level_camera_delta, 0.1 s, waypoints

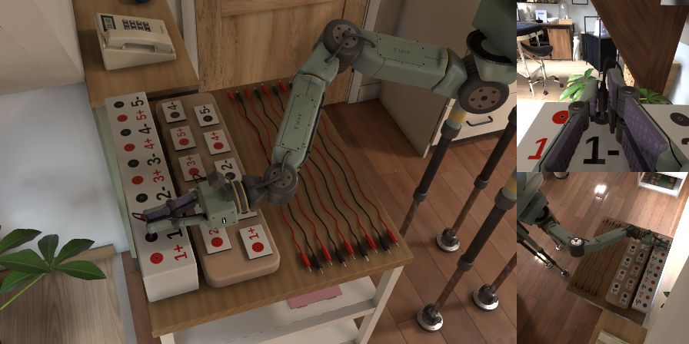R -161 781 561, -94 9 -32, -32 -2 95, 10. Base. Camera 920, 3 75 66, 100 -4 0

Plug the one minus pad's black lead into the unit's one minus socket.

R499502500500500500491 B500500500
